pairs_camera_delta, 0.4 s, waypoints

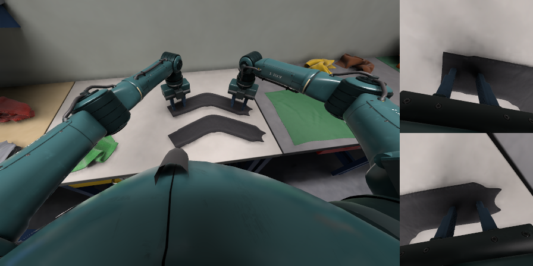R 179 -127 672, 0 57 82, 91 34 -24, 40. L -99 -128 673, 0 58 82, 89 -38 26, 40. Base. Head -8 55. Camera 1295, 0 -57 -82

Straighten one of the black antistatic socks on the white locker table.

R: position x=+0 y=+4 z=+5 | L: position x=+0 y=+3 z=+5 | base forward=-1 left=+0 turn_left=+0.0 | head pan=+0.3 tilt=-0.3
